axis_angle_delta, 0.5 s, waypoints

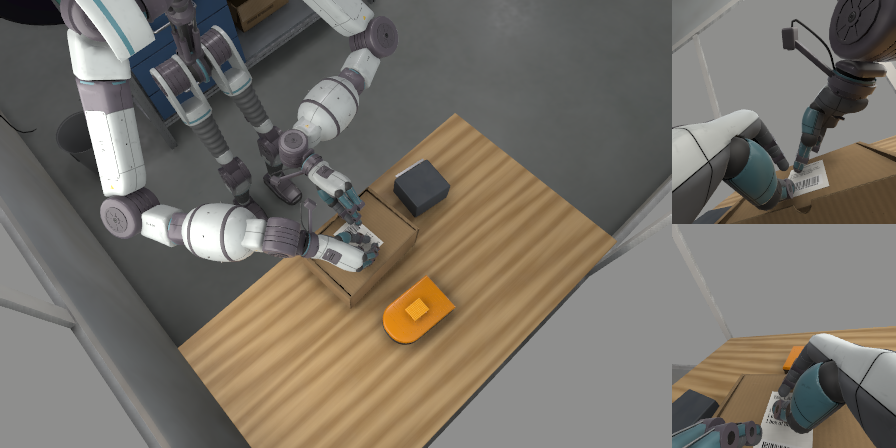R 753 -46 121, 2 71 -70, 100 0 3, 0, tips 24 43 152, 25 71 153, 9 55 86. L 674 -29 130, 76 -6 -65, -65 -19 -74, 4, tips 21 -40 153, 24 -76 155, 8 -54 93. Base. Camera 1054 -359 1287, -32 23 -92, 68 73 -5

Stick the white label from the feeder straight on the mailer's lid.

right position: 0.2 -4.4 -0.9; rotation: 0.02 -0.04 -1.00 0.5; gripper: 0.7; thumb: -0.4 -0.7 0.2; index: -0.1 0.6 0.1; middle: 0.0 -0.2 0.5
left position: -0.1 -0.3 -0.5; rotation: -0.01 1.00 0.02 1.4; gripper: 2.3; thumb: 0.0 1.8 0.3; index: 0.0 0.0 0.0; middle: 0.0 0.0 0.0
